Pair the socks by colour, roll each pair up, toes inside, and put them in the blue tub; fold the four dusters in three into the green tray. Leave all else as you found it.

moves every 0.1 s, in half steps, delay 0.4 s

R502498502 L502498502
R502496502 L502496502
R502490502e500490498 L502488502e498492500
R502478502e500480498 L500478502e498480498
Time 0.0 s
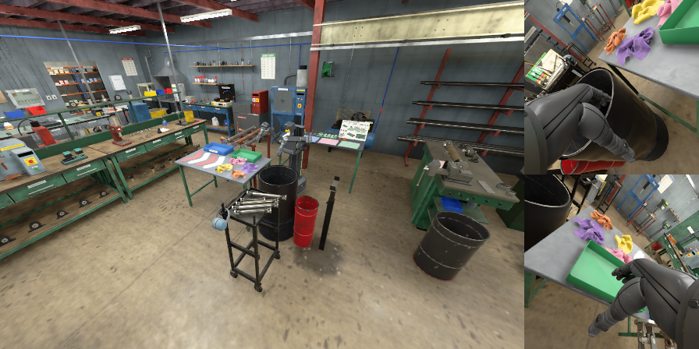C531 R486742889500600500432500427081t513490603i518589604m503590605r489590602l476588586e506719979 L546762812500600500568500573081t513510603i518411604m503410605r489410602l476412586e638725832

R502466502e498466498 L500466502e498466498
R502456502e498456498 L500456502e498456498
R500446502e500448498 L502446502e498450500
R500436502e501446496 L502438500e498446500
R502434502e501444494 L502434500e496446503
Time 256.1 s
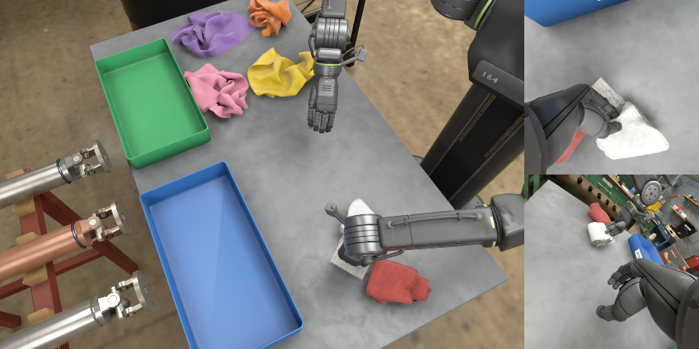C562 R536690390500600500489500401040t513513604i517566605m504566606r490566602l477568592e554635485 L550706320541565564535424555009t512472604i518452606m503449605r489452603l475450593e614639310

L497486492475500517500e518486473
L497482492473500519500
L499478493470500519500
L500476494469500520500
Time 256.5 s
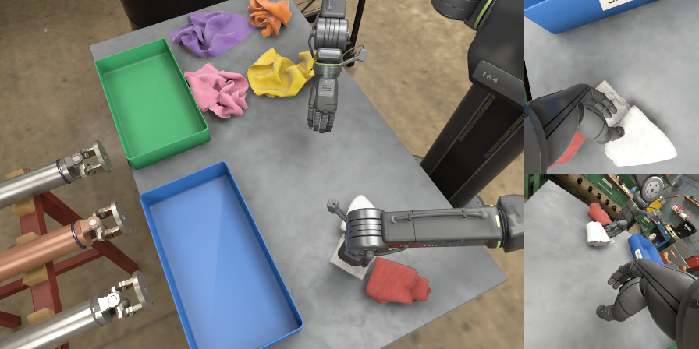C562 R536690390500600500489500401040t513513604i517566605m504566606r490566602l477568592e554635485 L549705319538571559538429560025t513479604i518442605m503442605r490443602l477441592e615637308

L500472497468500521500
L504470501468500521500
L506470506468500521500
L509470508469500520500
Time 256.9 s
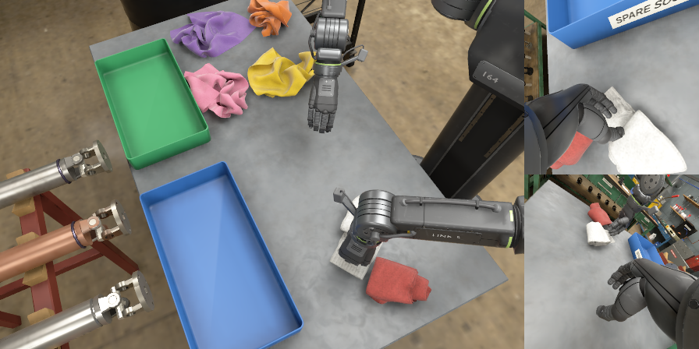C562 R536690390500600500489500401040t513513604i517566605m504566606r490566602l477568592e554635485 L548702317530583546545445570025t513479604i517442605m503442605r489442602l477440591e618634303

L507478507477500514500e499464504
hold
L504496501
hold
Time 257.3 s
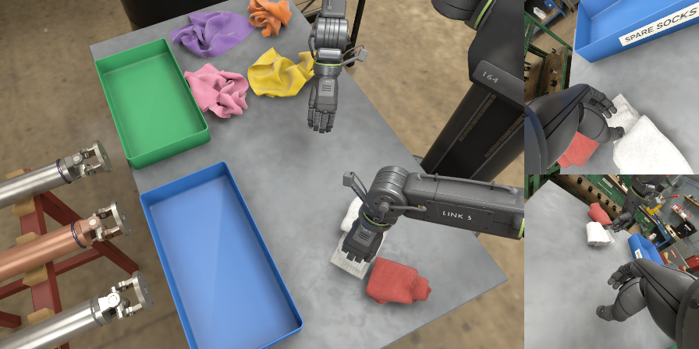C562 R536690390500600500489500401040t513513604i517566605m504566606r490566602l477568592e554635485 L547698317518594529551466579025t513479604i517442605m503442605r489442602l477440591e621626300

hold
L507498507494504506500t500503500i500497500m500497500r500497500l500497500
L511498511487508510500t500508500i500492500m500491500r500491500l500493500
L516498518482514516500t500508500i500492500l500493500
L520498522478516517500l500495500
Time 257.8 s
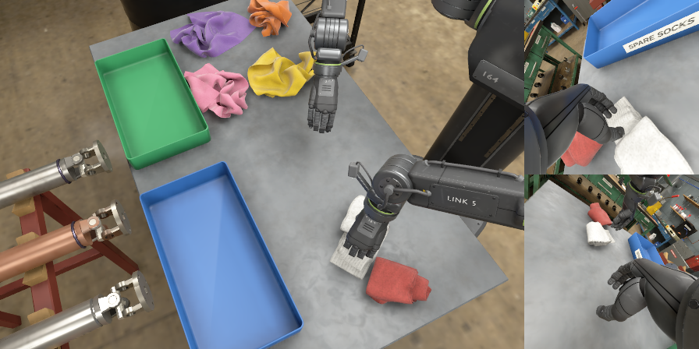C562 R536690390500600500489500401040t513513604i517566605m504566606r490566602l477568592e554635485 L548696317514597522552474581025t513479604i517442605m503442605r489442602l477440591e621621300

L526498528476516519500l500497500
L530498529473516521500
L533500535472518523500
L537502539472522523500e493484513
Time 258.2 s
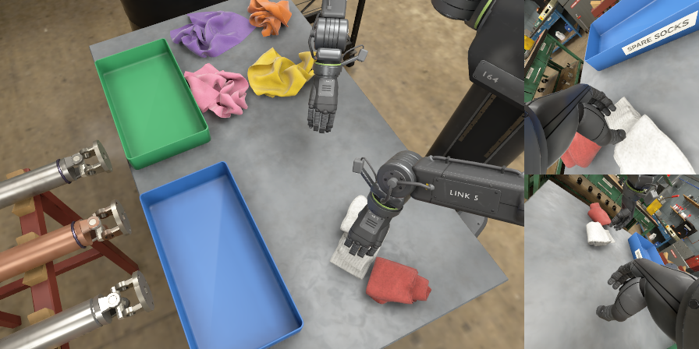C562 R536690390500600500489500401040t513513604i517566605m504566606r490566602l477568592e554635485 L549696319510598515556482581038t513485604i517435605m503435605r489435602l477435591e622619300

L546508548475524523500e490492513
L553516552476526524500e486500517
L551526551479526524500e485516513
L544536543480526523500e482538513
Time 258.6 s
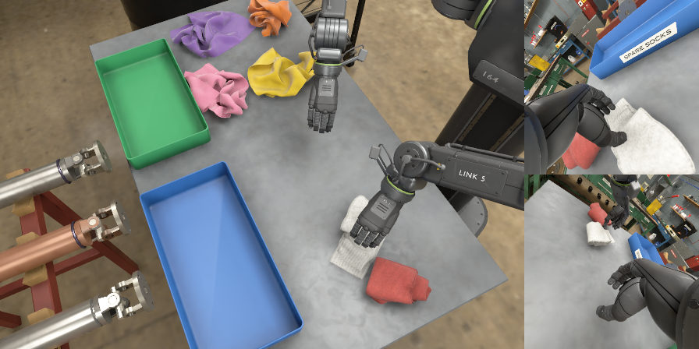C562 R536690390500600500489500401040t513513604i517566605m504566606r490566602l477568592e554635485 L553696324496600497567505575042t513488604i517434605m503433605r489433602l477432591e622615301

L530540529485518519500e480542514
L517544514489512514500e476534524
L503546503492506511500e475528528
L496544496494502509500e479524524
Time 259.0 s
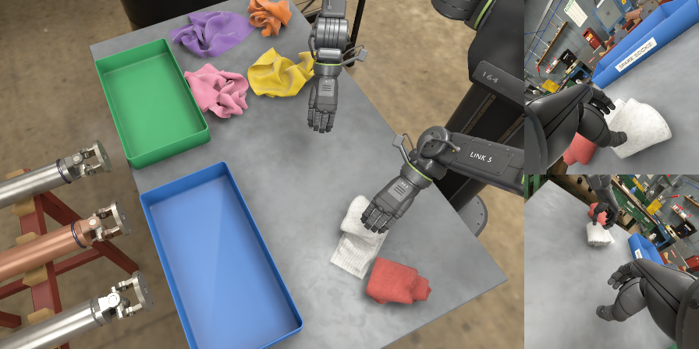C562 R536690390500600500489500401040t513513604i517566605m504566606r490566602l477568592e554635485 L560698331483597485574523563042t513488604i517434605m503433605r489433602l477432591e620616302

L496532496e485518519
Le492512511
L501504499499500501500
L503500500
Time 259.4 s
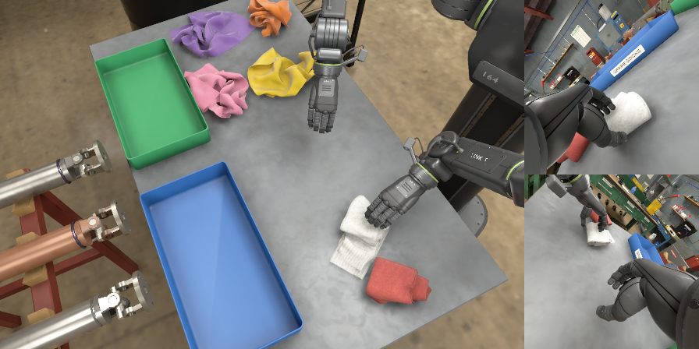C562 R536690390500600500489500401040t513513604i517566605m504566606r490566602l477568592e554635485 L563707334471593479576536554042t513488604i517434605m503433605r489433602l477432591e615623307

hold
hold
Lt500494500i500505500m500505500r500505500l500506500
L501502499
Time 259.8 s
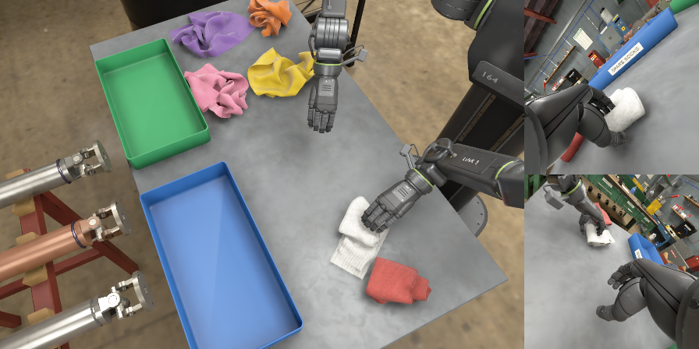C562 R536690390500600500489500401040t513513604i517566605m504566606r490566602l477568592e554635485 L562710334470593478576537553042t513488604i517433605m503433605r489433602l477432591e615624308

Li500505500m500505500r500505500l500506500
L500504497501498499500t500496500i500504500m500505500r500506500l500505500
Lt500496500i500504500m500505500r500506500l500505500
L501504499t500496500i500504500m500505500r500506500l500505500e504512493
Lt500496500i500504500m500506500r500506500l500505500
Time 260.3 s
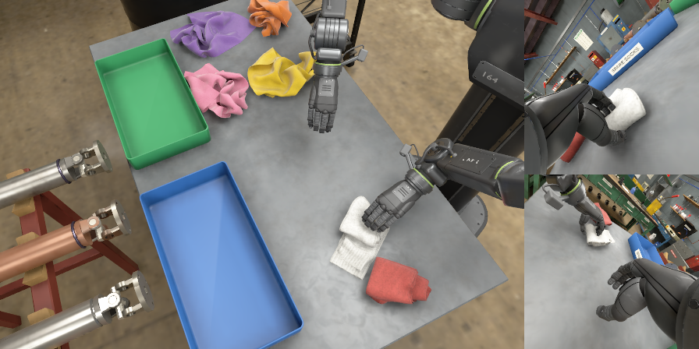C562 R536690390500600500489500401040t513513604i517566605m504566606r490566602l477568592e554635485 L562710334469593478576538553035t513484605i517437605m503436605r489436602l477436592e614624308

L501504499t500495500i500505500m500506500r500506500l500505500
L501504499t500495500m500506500r500506499l500505500
Lt500495500i500505500m500507499r500507499l500505500
L501506499t499494500i500506500m501502499r500506499l500505500
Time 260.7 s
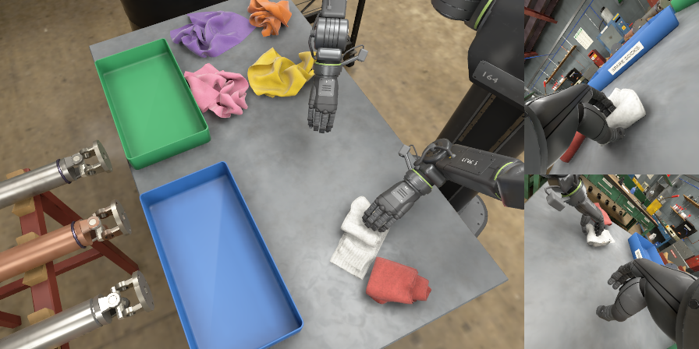C562 R536690390500600500489500401040t513513604i517566605m504566606r490566602l477568592e554635485 L562710333470593478576537554027t513480605i517440605m503440606r489443603l477442592e615624308

Lt499494500i500506500r500506500l500505500
L501506499t499493499i500508499r500506500l500505500e504512493
L501508499t499492499i500504499r501507499l500505500
Lt500491499m500501500r501503499l501505500
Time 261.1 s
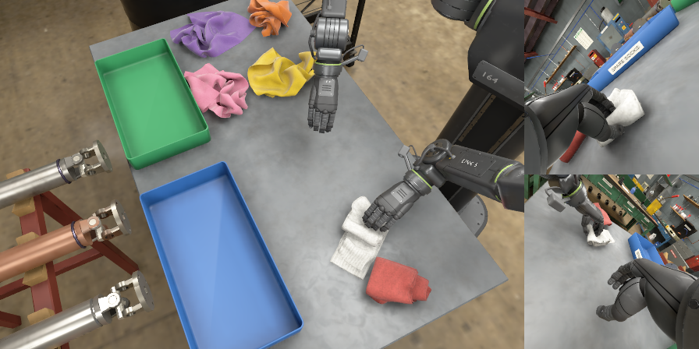C562 R536690390500600500489500401040t513513604i517566605m504566606r490566602l477568592e554636485 L561711333470593478575537554020t513476605i517443606m503444606r489449602l477449592e615625307

L501510499t500493498i500507499m500502500r501500499l501496500
Lt500488496i500510498m500503499
Lt501485494i500513496m500505498r500503498l500496500
hold
